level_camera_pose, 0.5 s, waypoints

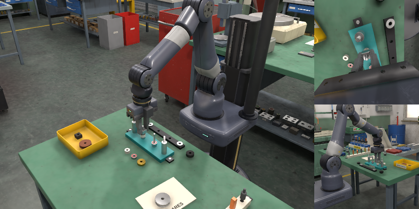R -51 598 831, 0 100 0, 74 0 67, 21. Base. Camera 1475, 0 51 86, 100 -1 0
R487649458500600500574500567021 B500500500

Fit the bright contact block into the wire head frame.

R487651458500600500574500567000
